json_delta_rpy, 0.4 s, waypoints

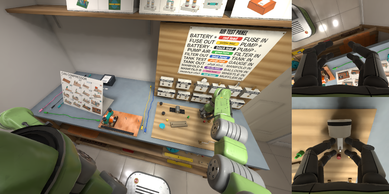R 644 -351 33, 0 0 -100, 3 -100 0, 22, tips 19 -19 146, 18 19 147, -18 19 147, -18 -19 147. L 202 586 149, 3 11 -99, 32 94 12, 37, tips 18 27 146, 18 -27 147, -18 -26 146, -18 26 146. Base. Camera 110 18 747, 65 15 -74, 23 -97 0

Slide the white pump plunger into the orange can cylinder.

{"right": {"position": {"x": 0.0, "y": -0.1, "z": -0.2}, "rotation": {"roll": 0.0, "pitch": 0.0, "yaw": -0.5}, "grip": 0.09, "thumb": {"thumb_x": 0.0, "thumb_y": 5.0, "thumb_z": 0.0}, "index": {"index_x": 0.0, "index_y": -6.3, "index_z": -0.5}, "middle": {"middle_x": 0.0, "middle_y": -5.3, "middle_z": 0.0}, "ring": {"ring_x": 0.0, "ring_y": 5.3, "ring_z": 0.0}}, "left": {"position": {"x": 0.6, "y": 0.6, "z": -0.1}, "thumb": {"thumb_x": 0.0, "thumb_y": -0.2, "thumb_z": 0.0}, "index": {"index_x": 0.0, "index_y": -0.6, "index_z": -0.1}, "middle": {"middle_x": 0.0, "middle_y": -0.3, "middle_z": 0.1}, "ring": {"ring_x": 0.0, "ring_y": 0.3, "ring_z": 0.1}}, "base": {"forward": 0.2, "left": 0.0, "turn_left": 0.0}}
